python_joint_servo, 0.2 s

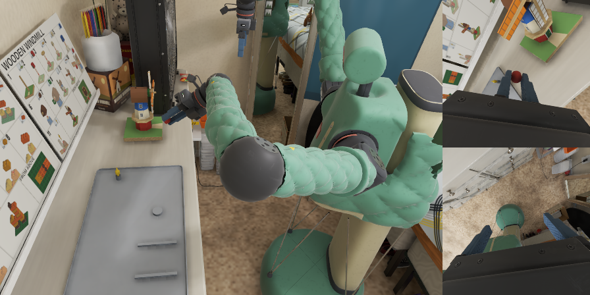R joints -12 133 47 124 -41 87 -125, 493 -227 1238, 0 0 -100, 0 -100 0, 110. L joints 130 45 -113 132 62 -82 33, 694 152 1112, 79 14 -60, -47 -49 -73, 21. Torso joints 526. Base. Camera 404 1045 1714, 9 -79 -61, -99 -15 5
right.servo_j([-0.216, 2.314, 0.817, 2.157, -0.711, 1.518, -2.182])
right.gripper.move(0.110)
left.servo_j([2.274, 0.779, -1.966, 2.297, 1.076, -1.424, 0.573])
left.gripper.move(0.021)
torso.move(0.526)
base.move(0.000, 0.000, 0.000)

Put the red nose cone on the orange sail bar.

left.servo_j([2.262, 0.698, -1.968, 2.314, 0.929, -1.502, 0.709])
left.gripper.move(0.012)
